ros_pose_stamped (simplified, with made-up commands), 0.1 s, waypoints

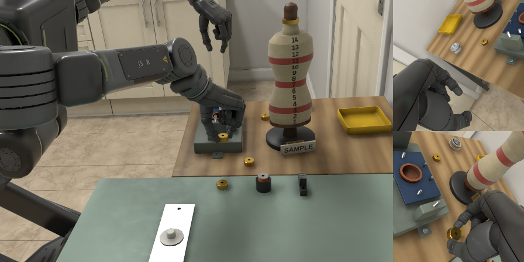R 490 -139 71, -1 0 -100, 81 59 -1, 8, tips 15 30 124, 15 62 125, 7 45 63, -10 42 56, -22 42 51. L 457 241 139, 0 0 -100, -86 51 0, 16, tips 15 -25 124, 15 -68 125, 7 -44 74, -10 -40 66, -22 -39 59. Base. Camera 560 -923 518, -14 87 -48, 99 10 -10
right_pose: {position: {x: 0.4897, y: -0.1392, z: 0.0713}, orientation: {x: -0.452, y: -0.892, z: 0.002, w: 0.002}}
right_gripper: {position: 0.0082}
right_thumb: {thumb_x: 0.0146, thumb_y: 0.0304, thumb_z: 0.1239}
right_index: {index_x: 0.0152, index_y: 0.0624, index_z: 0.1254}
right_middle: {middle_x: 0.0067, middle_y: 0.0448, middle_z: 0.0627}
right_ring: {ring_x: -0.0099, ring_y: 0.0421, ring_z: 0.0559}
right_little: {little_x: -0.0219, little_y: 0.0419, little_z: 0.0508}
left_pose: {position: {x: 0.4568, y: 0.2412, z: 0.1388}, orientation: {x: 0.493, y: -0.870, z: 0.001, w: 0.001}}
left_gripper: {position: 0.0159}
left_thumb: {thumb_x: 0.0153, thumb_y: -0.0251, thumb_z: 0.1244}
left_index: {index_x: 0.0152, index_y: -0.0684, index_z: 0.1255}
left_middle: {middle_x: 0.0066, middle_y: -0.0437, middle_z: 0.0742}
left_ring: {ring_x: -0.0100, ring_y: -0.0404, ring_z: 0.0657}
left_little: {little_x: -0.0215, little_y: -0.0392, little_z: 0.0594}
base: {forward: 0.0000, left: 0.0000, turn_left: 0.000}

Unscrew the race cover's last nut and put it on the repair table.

right_pose: {position: {x: 0.4913, y: -0.1598, z: 0.0269}, orientation: {x: -0.465, y: -0.885, z: 0.002, w: 0.002}}
right_gripper: {position: 0.0000}
right_thumb: {thumb_x: 0.0157, thumb_y: 0.0436, thumb_z: 0.1204}
right_index: {index_x: 0.0173, index_y: 0.0474, index_z: 0.1203}
right_ring: {ring_x: -0.0095, ring_y: 0.0410, ring_z: 0.0572}
right_little: {little_x: -0.0216, little_y: 0.0419, little_z: 0.0507}
left_pose: {position: {x: 0.4565, y: 0.2417, z: 0.1387}, orientation: {x: 0.488, y: -0.873, z: 0.001, w: 0.001}}
left_gripper: {position: 0.0163}
left_thumb: {thumb_x: 0.0154, thumb_y: -0.0253, thumb_z: 0.1244}
left_index: {index_x: 0.0151, index_y: -0.0679, index_z: 0.1254}
left_middle: {middle_x: 0.0065, middle_y: -0.0438, middle_z: 0.0744}
left_ring: {ring_x: -0.0100, ring_y: -0.0404, ring_z: 0.0654}
left_little: {little_x: -0.0213, little_y: -0.0393, little_z: 0.0595}
base: {forward: 0.0000, left: -0.0002, turn_left: 0.000}
